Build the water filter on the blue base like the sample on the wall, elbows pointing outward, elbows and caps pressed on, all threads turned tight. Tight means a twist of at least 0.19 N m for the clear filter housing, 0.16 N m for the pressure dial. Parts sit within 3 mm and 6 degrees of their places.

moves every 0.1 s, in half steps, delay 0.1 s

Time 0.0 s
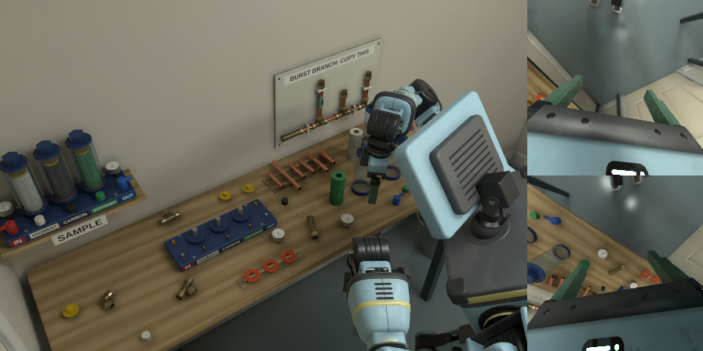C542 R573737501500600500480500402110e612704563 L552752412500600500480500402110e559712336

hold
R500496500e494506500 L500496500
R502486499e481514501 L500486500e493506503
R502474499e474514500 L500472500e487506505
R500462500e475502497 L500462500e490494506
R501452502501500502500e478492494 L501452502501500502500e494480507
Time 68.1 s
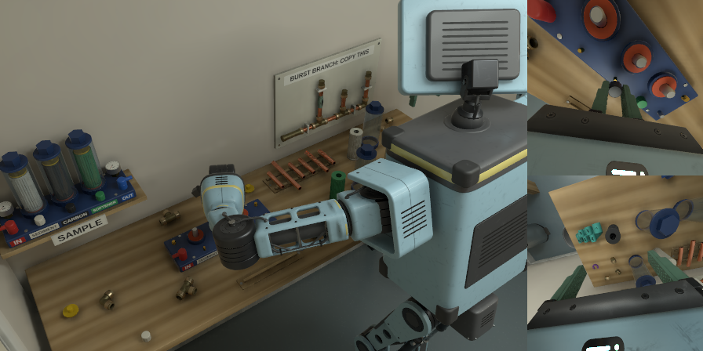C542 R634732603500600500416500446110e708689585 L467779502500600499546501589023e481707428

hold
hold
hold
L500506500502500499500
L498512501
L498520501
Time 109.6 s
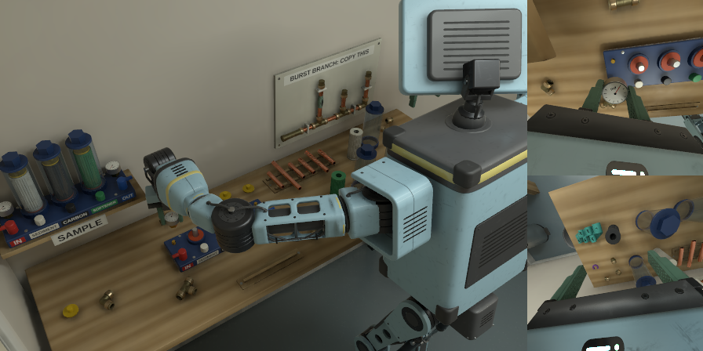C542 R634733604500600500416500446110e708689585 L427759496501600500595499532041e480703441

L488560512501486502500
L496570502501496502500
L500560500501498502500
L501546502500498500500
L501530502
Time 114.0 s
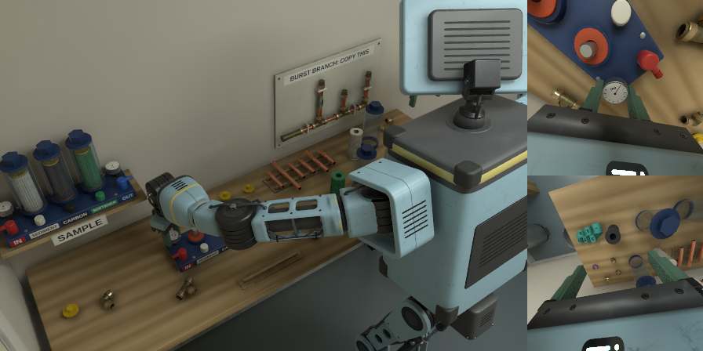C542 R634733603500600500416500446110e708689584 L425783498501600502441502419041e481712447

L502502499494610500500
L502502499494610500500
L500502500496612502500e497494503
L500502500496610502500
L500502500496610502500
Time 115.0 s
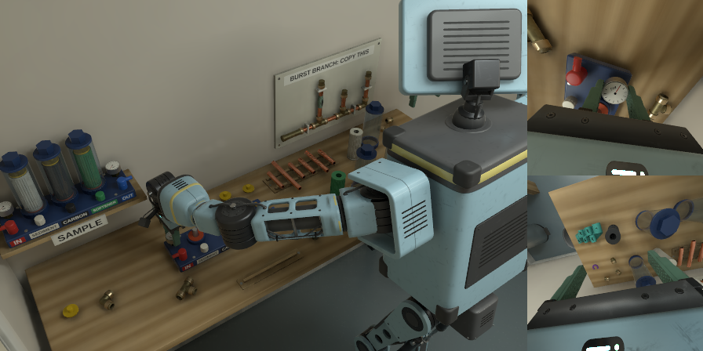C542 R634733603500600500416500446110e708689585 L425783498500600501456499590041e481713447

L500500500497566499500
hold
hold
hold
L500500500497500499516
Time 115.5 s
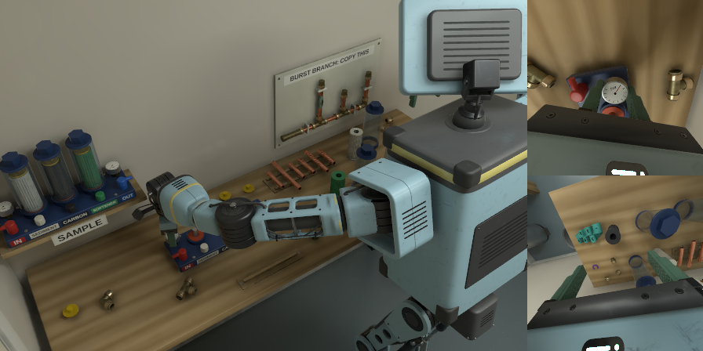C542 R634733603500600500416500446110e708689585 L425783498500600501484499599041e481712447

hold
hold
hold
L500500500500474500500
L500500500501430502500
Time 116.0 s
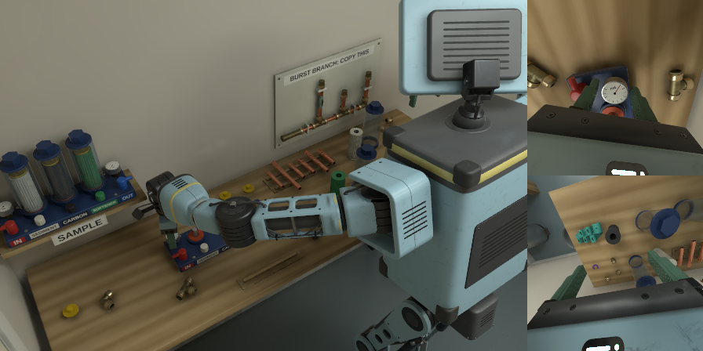C542 R634733603500600500416500446110e708689585 L425783498500600500477500597057e481712448

L502502499501400502500
L501502497501390502500
L499500498501388502500e499496503
L500500500501388502500
L501500502501388502500
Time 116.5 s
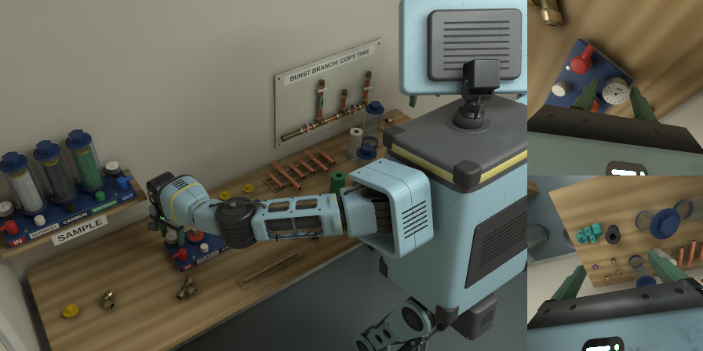C542 R634733603500600500416500446110e708689584 L425783498500600500406500534057e481712447

L500502500503388501500
L500500500503388501500
L500500500501388502500e498496501
L500500500501388502500
L498500501501388502500
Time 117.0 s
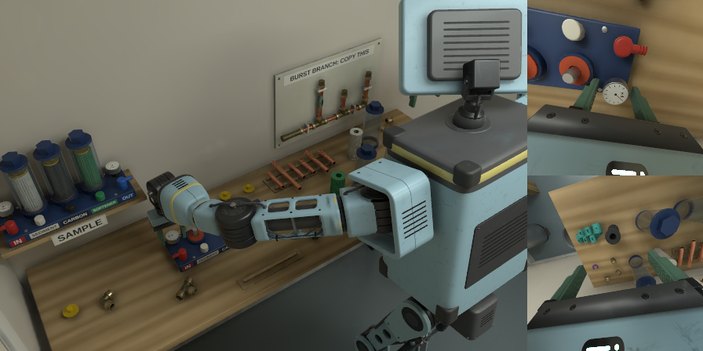C542 R634733603500600500416500446110e708689585 L425783498500600500424500435057e481712447

L500500500503388501500
L500502500503388501500
L499500498501388502500e500496500
L500500500501388502500
L500498500501388502500
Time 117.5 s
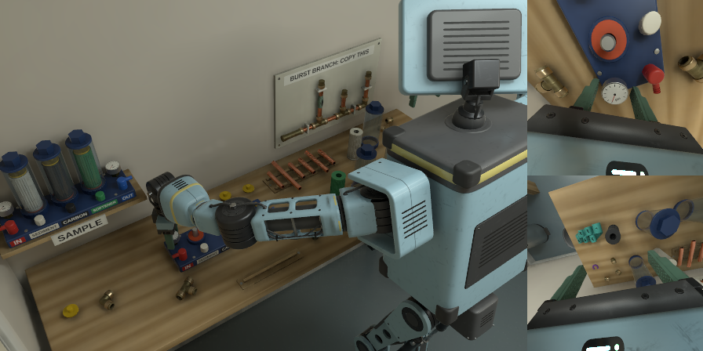C542 R634733603500600500416500446110e708689585 L425783498500600500518500402057e481712447

L502502499501388502500
L500500500501388502500
L500500500503388501500e500496500
L500500500503388501500
L500500500501390502500
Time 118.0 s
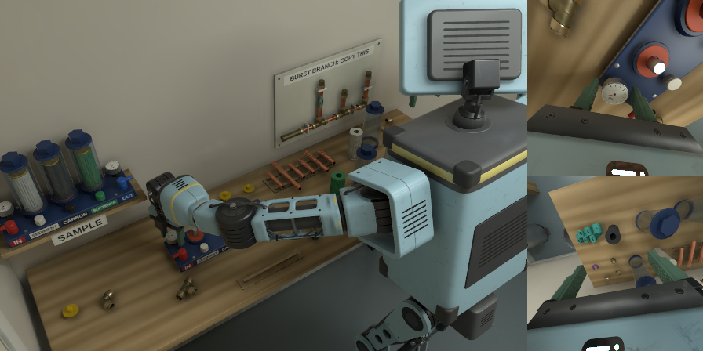C542 R634733604500600500416500446110e708689584 L425783498500600500594500467057e481712447

L500502500501390502500
L500500500501388502500
L500500500501412502500
L500502500501458502500
L501500502
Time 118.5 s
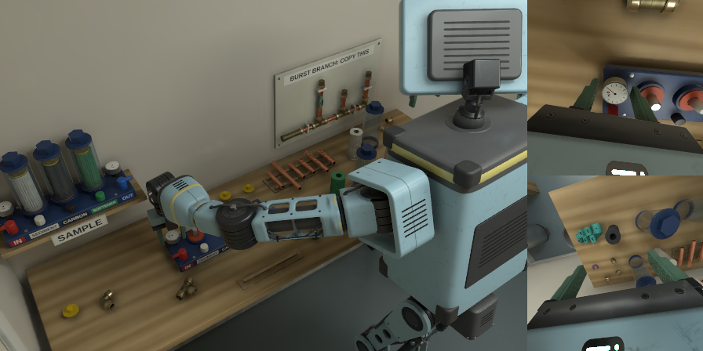C542 R634733603500600500416500446110e708689584 L425783498500600500589500546057e482713447

L500498500500500500500
hold
L500500500500500500479
hold
hold
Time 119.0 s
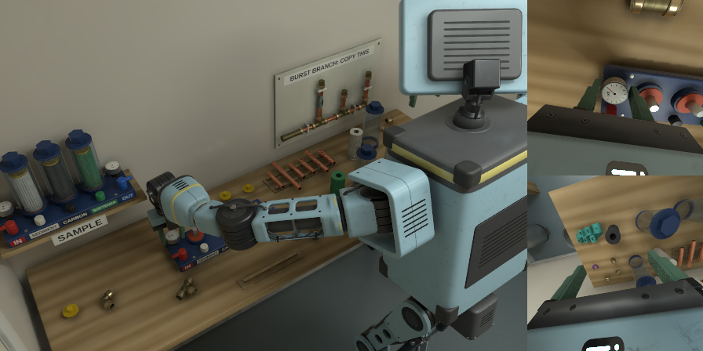C542 R634733604500600500416500446110e708689584 L425783498500600500589500546041e482713447

hold
L500500500500524500500e498494501
L500500500499564498500
L500500500497592499500
L500500500497602499500
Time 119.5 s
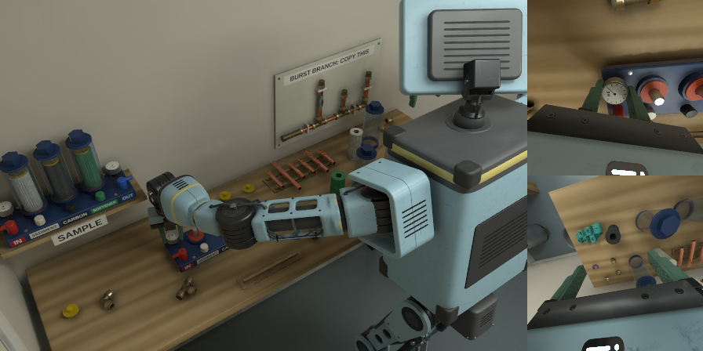C542 R634733603500600500416500446110e708689584 L425783498499600500600501507041e481713447

L500500500498604496500
L502500499498604496500
L502500499497602497500e499494503
L502500499497602497500
L502500499497604497500
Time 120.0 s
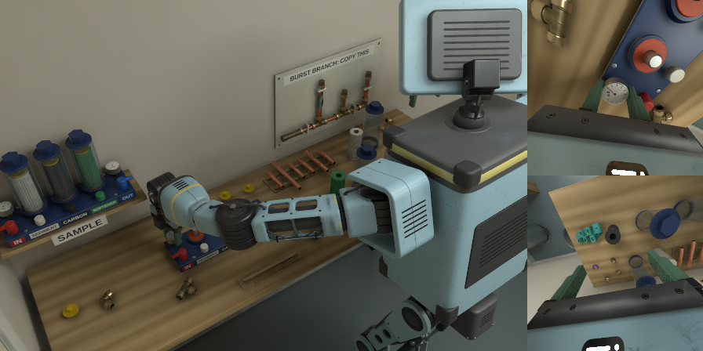C542 R634733603500600500416500446110e708689585 L425783498499600501563501422041e481712446

L500500500497604497500
L502500499497604497500
L502500499497604497500
L502500499495604498500e499494509
L502500499495602498500
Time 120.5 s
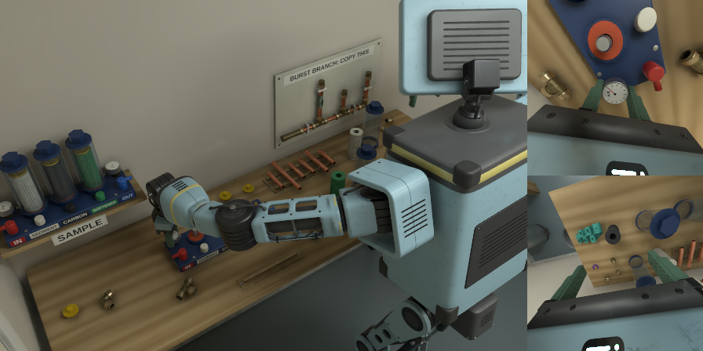C542 R634733603500600500416500446110e708689584 L425783498500600502471502404041e481712447

L500500500496602500500
L500500500496604500500
L500500500496604500500
L500500500498604501500
L500500500498604501500e499494498
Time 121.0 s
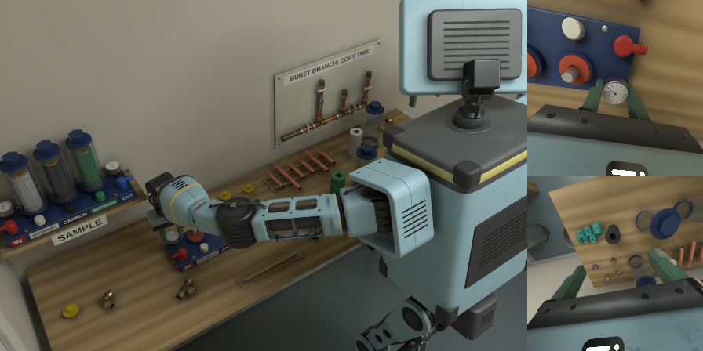C542 R634733604500600500416500446110e708689584 L425783498501600501405501469041e481713447

L500500500497604499500
L500500500497604499500
L502500499497602499500
L502500499499602498500
L502498499499604498500
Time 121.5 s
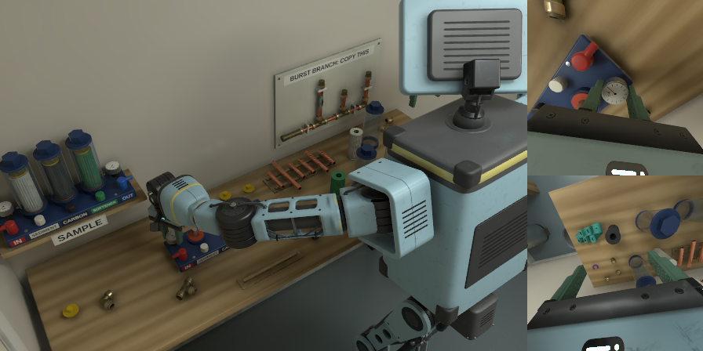C542 R634733604500600500416500446110e708689584 L425783498500600500421499561041e481712447

L502498499497604497500e500494504
L500498500497602497500
L500498500497580497500
L502498499497540499500
hold
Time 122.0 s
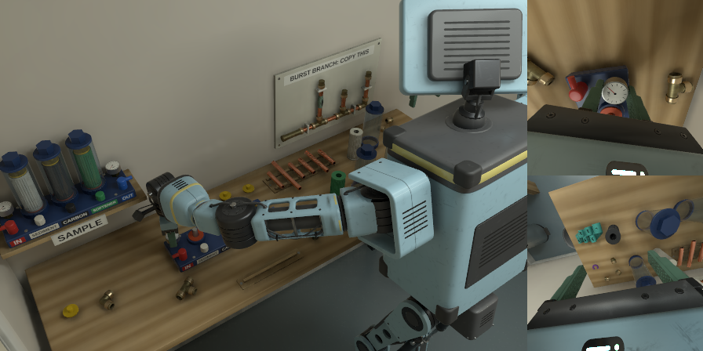C542 R634733604500600500416500446110e708689584 L425783498500600501484499599041e481712447

hold
hold
hold
L500498500497500499516
hold
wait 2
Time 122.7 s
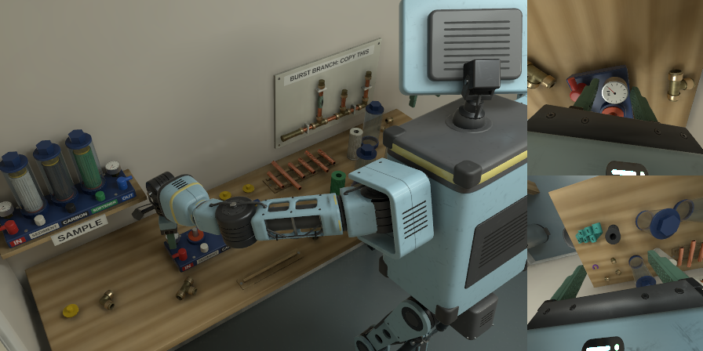C542 R634733604500600500416500446110e708689584 L425783498500600500484500599057e481712448

L500502500500492500500
L500502500501452502500
L500500500501412502500
L500500500501392502500
L500500500501388502500e498496501
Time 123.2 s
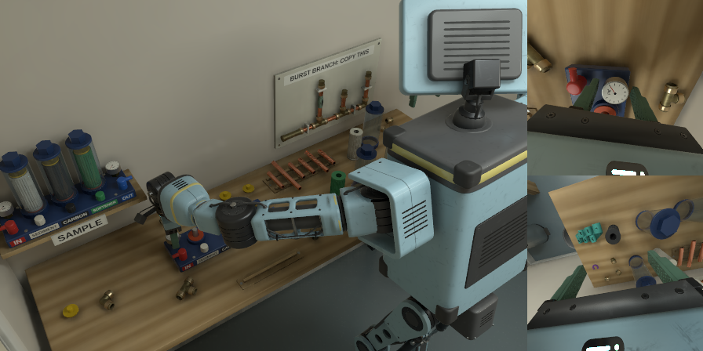C542 R634733603500600500416500446110e708689584 L425783498500600500443500582057e481713448

L500500500501388502500
L500498500501388502500
L502500499503388501500
L500502500503390501500
L499500498501390502500e500496500
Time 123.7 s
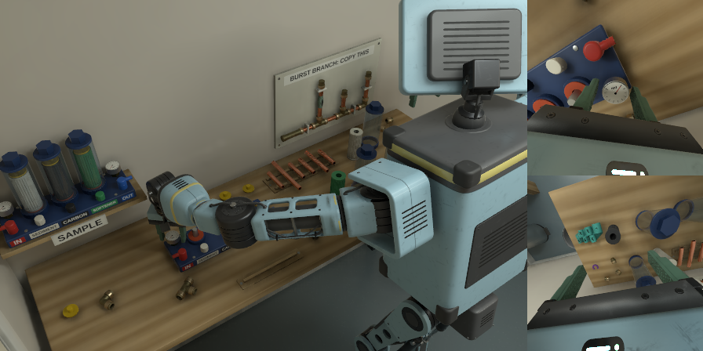C542 R634733604500600500416500446110e708689585 L425783498500600500400500492057e481713447

L500500500501388502500
L500500500501388502500
L500502500501388502500
L498500501501388502500
L501500502503388501500e499496498
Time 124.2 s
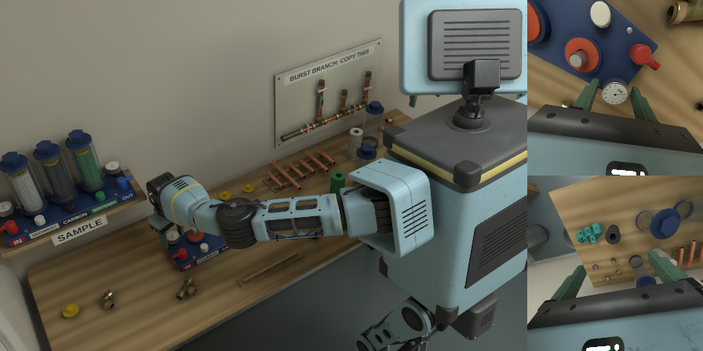C542 R634733604500600500416500446110e708689584 L425784498500600500457500410057e481713448

L502500499503388501500
L500498500501388502500
L500500500501388502500
L500502500501388502500
L500500500501388502500e500496500
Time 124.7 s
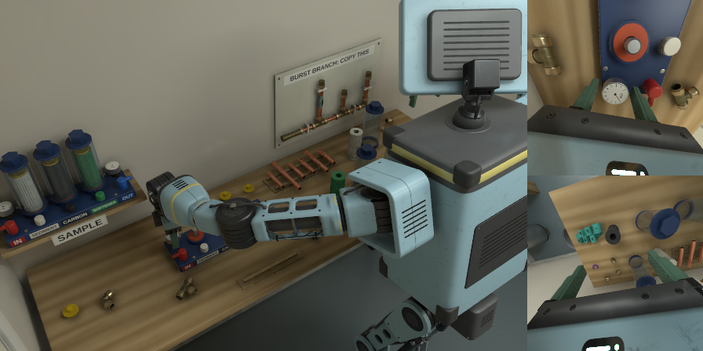C542 R634733603500600500416500446110e708689585 L425784498500600500548500412057e481713447

L500500500501388502500
L500500500502388504500
L500500500501388502500
L500500500503388501500
L500500500501396502500e500496500
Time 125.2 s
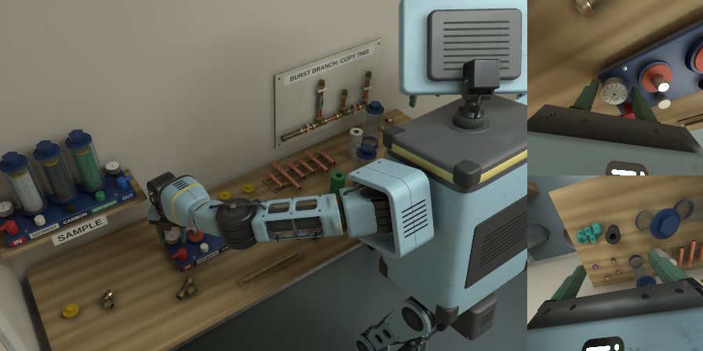C542 R634733603500600500416500446110e708689585 L425783498500600500600500508057e481713447

L500500500501436502500
L500500500
L500500500500496500500
L500500500
hold
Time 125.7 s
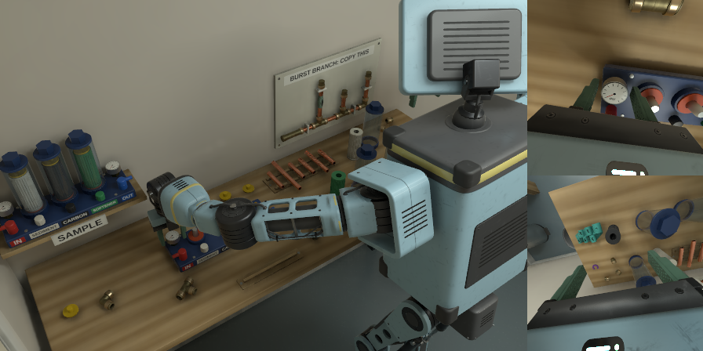C542 R634733603500600500416500446110e708689585 L425784498500600500589500546057e481713447

L500500500500500500479
hold
hold
hold
L500500500500508500500
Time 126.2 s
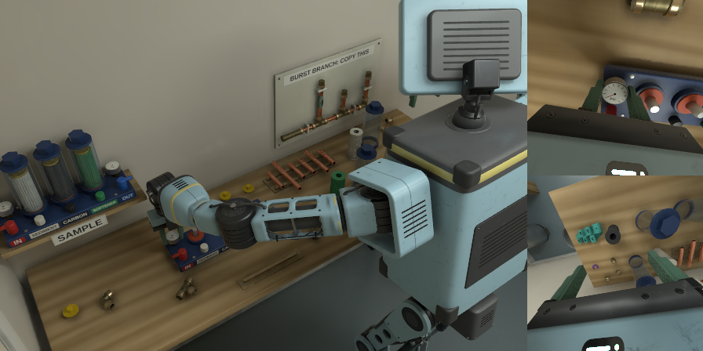C542 R634733603500600500416500446110e708689585 L425784498500600500589500546041e481713447

L500500500500544500500
L500500500499582498500
L500500500499600498500
L500500500499602498500
L500500500498602496500e500494504
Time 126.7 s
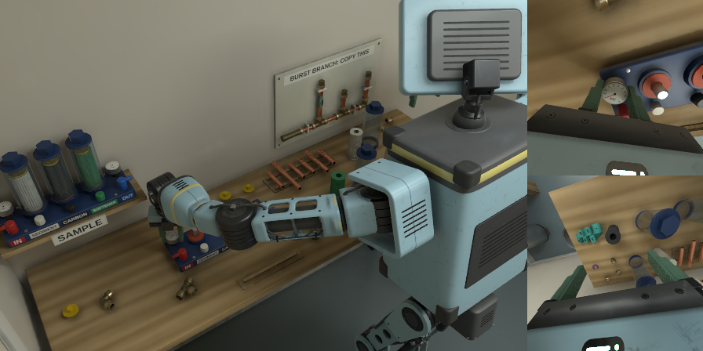C542 R634733603500600500416500446110e708689585 L425784498499600500599501487041e481713447

L502500499497604497500
L502500499497604497500
L502500499497604497500
L502500499497604497500
L502500499497602497500
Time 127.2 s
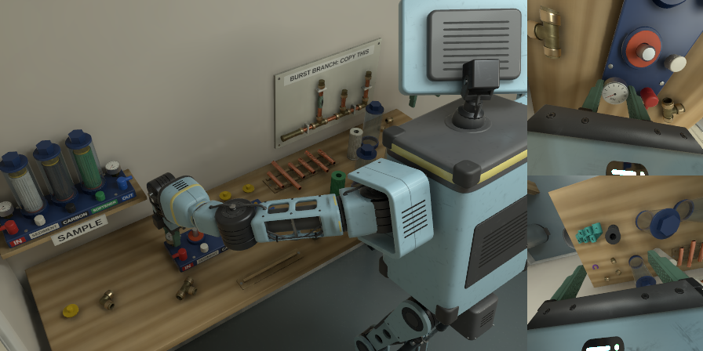C542 R634733603500600500416500446110e708689585 L425784498499600501546502411041e481713446

L502500499497602497500
L502500499495604498500e500494511
L502500499495604498500
L502500499496604500500
L502500499496604500500
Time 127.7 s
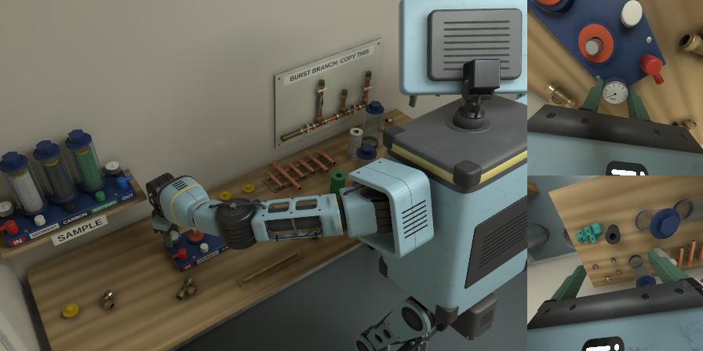C542 R634733604500600500416500446110e708689584 L425784498500600501453501412041e481712447

L502500499496604500500
L502500499496604500500
L502500499496604500500
L502500499497604499500e498494501
L502500499497602499500
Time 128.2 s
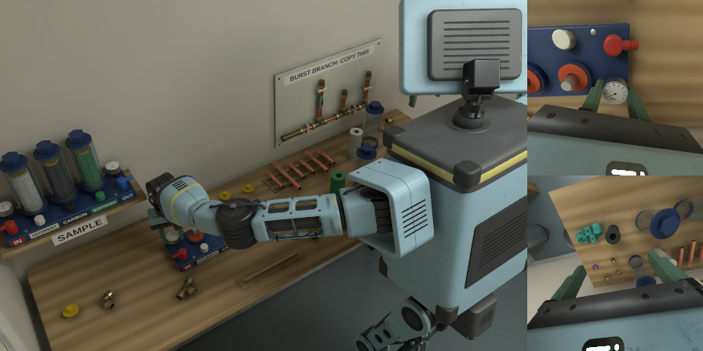C542 R634733604500600500416500446110e708689584 L425784498500600500402501479041e482713448

L502498499497604499500
L502498499497604499500
L502498499499604498500
L502498499497604497500
L500498500497602497500e499494509
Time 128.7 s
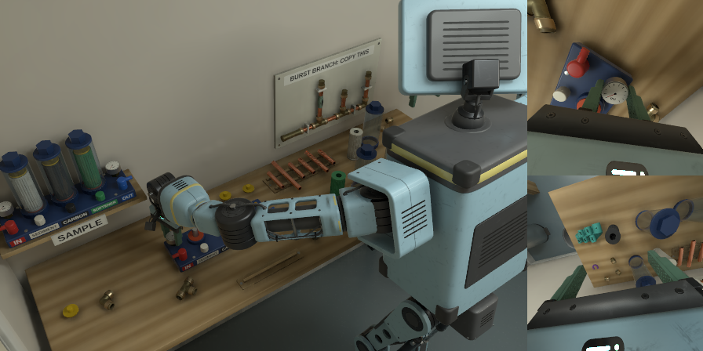C542 R634733603500600500416500446110e708689585 L425784498499600501434499575041e481713447

L500498500497596497500
L500498500497560499500
L500498500497522499500
hold
hold
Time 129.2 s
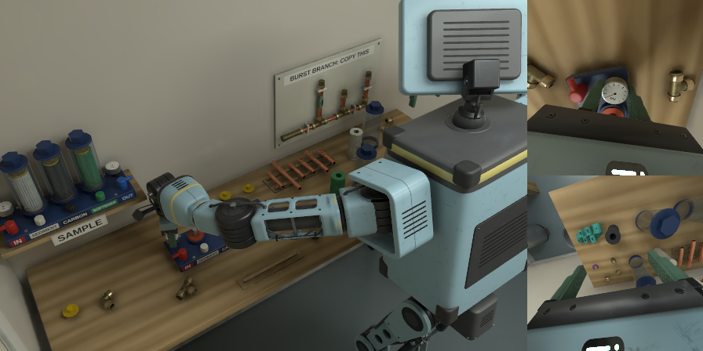C542 R634733603500600500416500446110e708689585 L425784498500600501484499599041e481712447

L500498500497500499516
hold
hold
hold
L500502500500492500500
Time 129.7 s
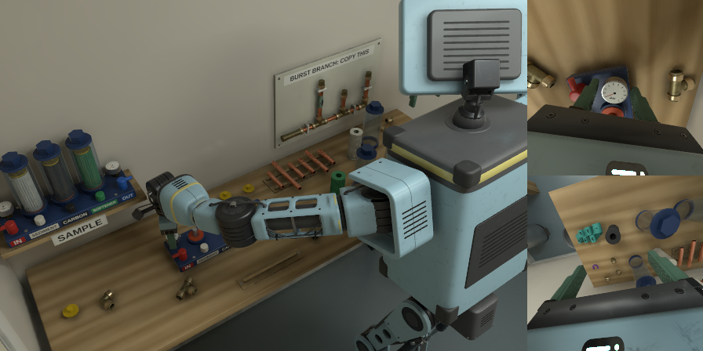C542 R634733604500600500416500446110e708689585 L425784498500600500484500599057e481712448

L500500500501454502500
L502500499501414502500
L501500497501394502500
L500502500501390502500e501498502
L498500501501390502500
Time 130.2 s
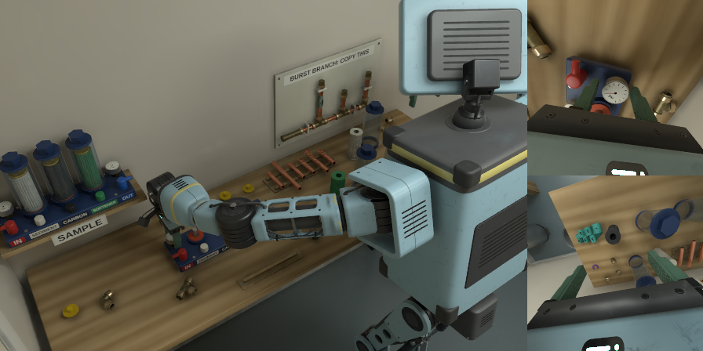C542 R634733603500600500416500446110e708689585 L425784498500600500428500570057e481712448

L498500501501390502500
L502502499501390502500
L500500500501392502500
L500498500503392501500e499494498
L501500502503390501500
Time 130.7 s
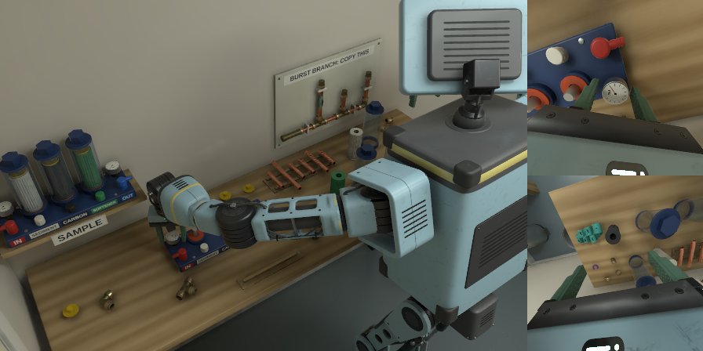C542 R634733603500600500416500446110e708689584 L425784498500600500403500475057e481712448

L500500500501390502500
L502502499501390502500
L500500500501390502500
L500500500501390502500e500496500
L500500500501392502500
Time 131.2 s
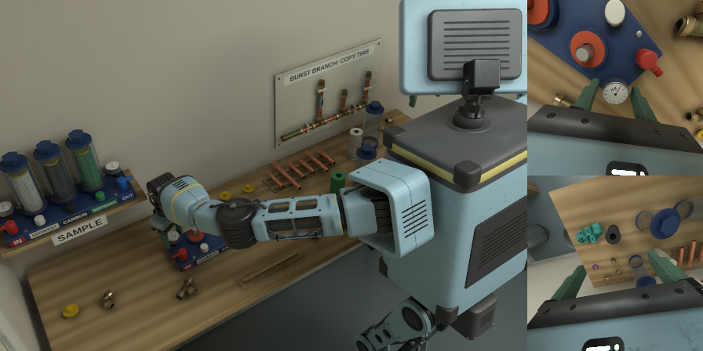C542 R634733603500600500416500446110e708689584 L425784498500600500471500404057e481713448

L498500501501390502500
L500500500503390501500
L500500500503390503500
L499500498501390502500e498496496
L500500500501390502500
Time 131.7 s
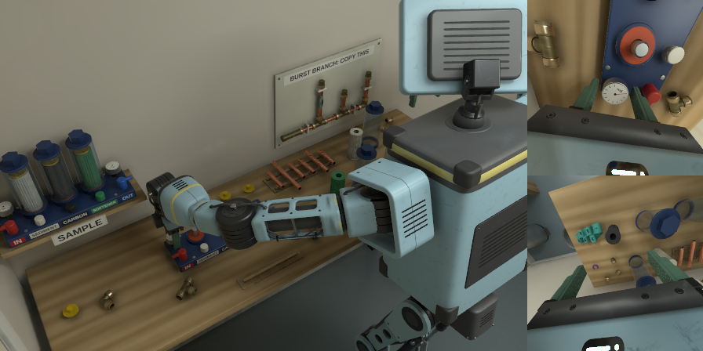C542 R634733604500600500416500446110e708689585 L425784498500600500567500426057e481713447

L500500500501390502500
L500498500501398502500
L500500500501436502500
hold
L500500500500496500500
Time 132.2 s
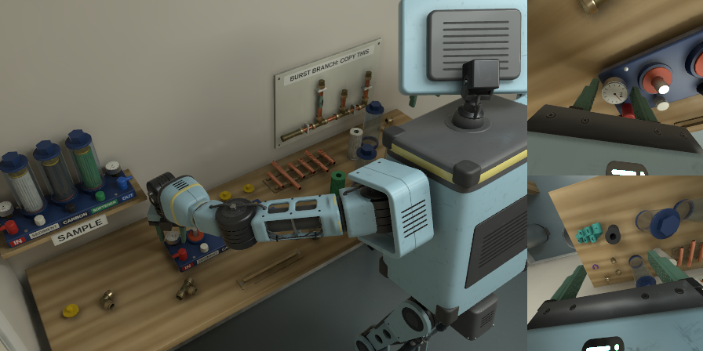C542 R634733603500600500416500446110e708689585 L425784498500600500600500495057e481713447

hold
hold
L500500500500502500479
hold
hold
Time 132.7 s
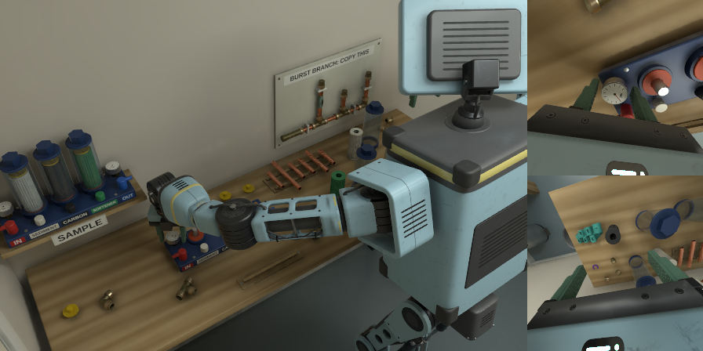C542 R634733604500600500416500446110e708689585 L425784498500600500600500496046e481713447

hold
L500500500500506500500
L500500500499542498494
L500500500499582498500
L502500499499600498500e500494500
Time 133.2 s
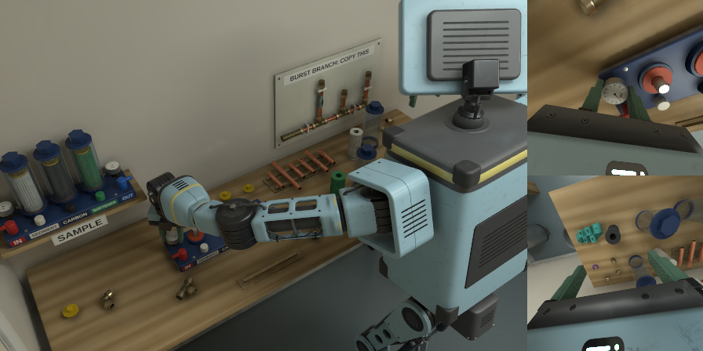C542 R634733603500600500416500446110e708690585 L425784498499600500597501475041e481713447

L502500499498602496500
L502500499497604497500
L500500500497604497500
L500500500497604497500
L500500500497604497500
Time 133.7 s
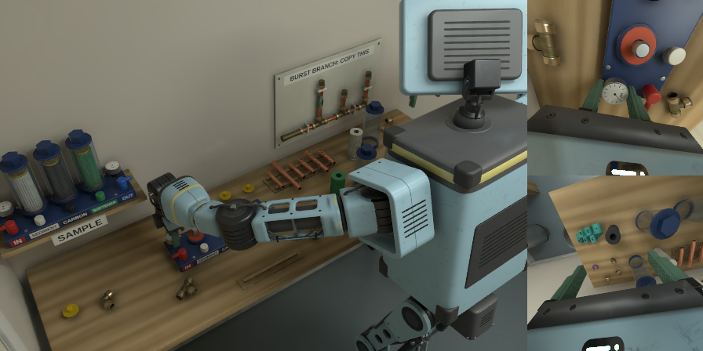C542 R634733603500600500416500446110e708689584 L425784498499600501544501410041e481713447

L500500500497604497500e499494507
L500500500495602498500
L500500500496604500500
L500500500496604500500
L500500500496604500500
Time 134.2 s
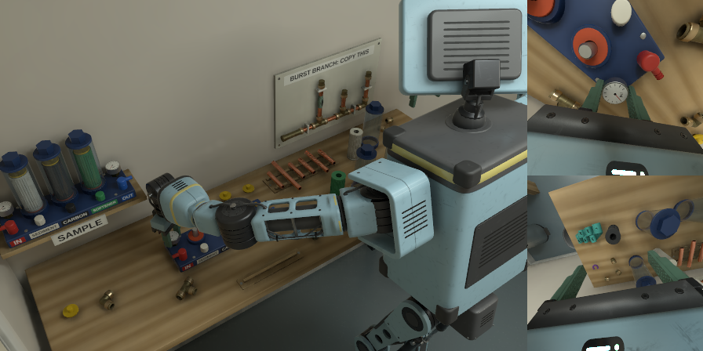C542 R634733603500600500416500446110e708689585 L425784498500600502442502418041e481713447

L500500500496604500500
L500500500496604500500
L500500500498602501500e498494501
L500500500498604501500
L500500500497604499500
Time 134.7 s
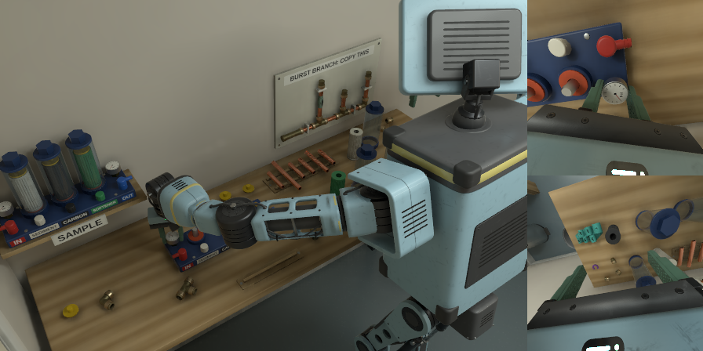C542 R634733604500600500416500446110e708689585 L425784498501600500400501491041e481713448

L500500500497604499500
L500500500499598498500
L502500499499576498500
L502500499499552498500
L503500501499536498500
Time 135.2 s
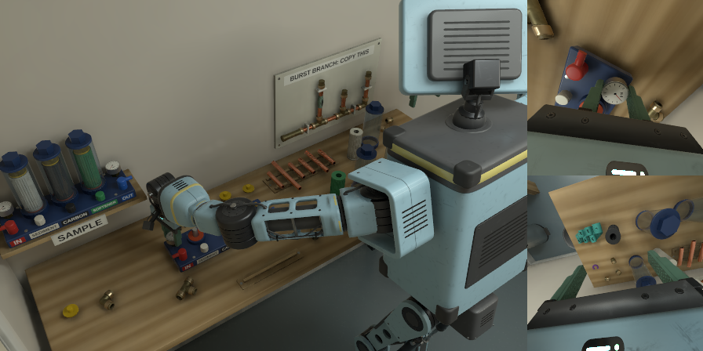C542 R634733604500600500416500446110e708689585 L425784498500600500432500573041e481713447

L503500501500526500500
L502500499500516500500
hold
hold
L500500500499504498515
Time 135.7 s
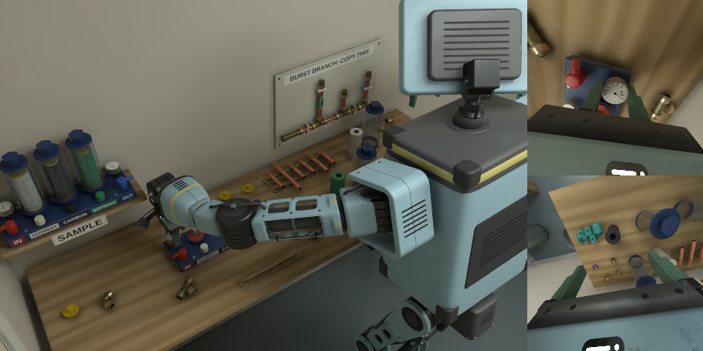C542 R634733604500600500416500446110e708689585 L425784498500600500442500582041e481713447

hold
hold
hold
hold
hold
L500474500499500503500e495482489
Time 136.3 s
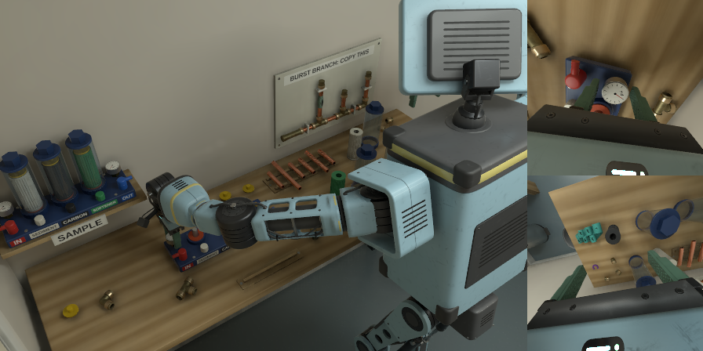C542 R634733603500600500416500446110e708689585 L425784498501600500444500583056e481713448

L503448501499498503500e493470479
L518426501501494502500e494464466
L537424506502488499500
L567446511502478499500
L596486517499470498500
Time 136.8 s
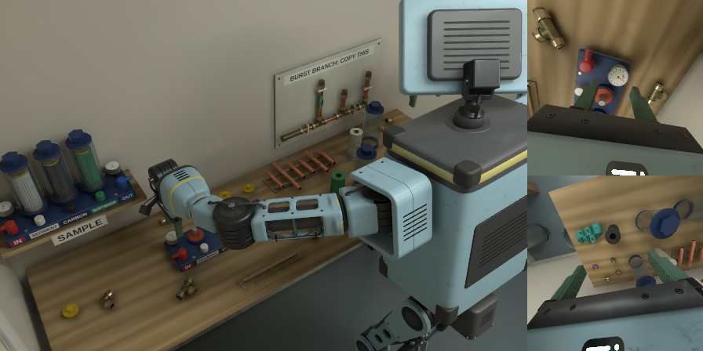C542 R634733603500600500416500446110e708689584 L431768499499600501438499579056e480705438

L607502518500466500500
L611506521502464499500
L612508521502464499500
L614508520501464497500
L613508518501464497500e500498496
